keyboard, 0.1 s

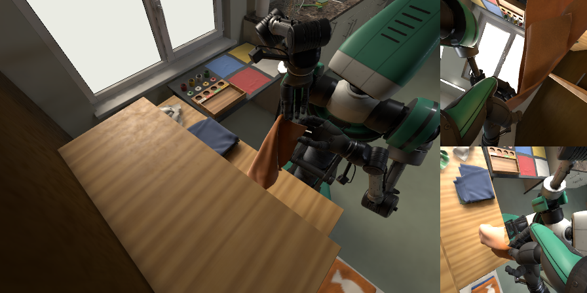R 167 422 401, 3 88 -48, 15 47 87, 0, tips 16 47 123, 23 54 127, 4 48 125, -12 47 121, -28 49 109. L 204 473 369, -93 -35 -8, 18 -25 -95, 29, tips 15 -25 125, 21 -69 125, 4 -69 125, -12 -70 122, -28 -71 109. Base. Camera 949, -5 81 58, 100 6 0

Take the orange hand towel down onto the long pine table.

L> x6 thumb 0 -6 -1 index 0 5 -1 middle 0 3 0 ring 0 5 0 little 0 5 0
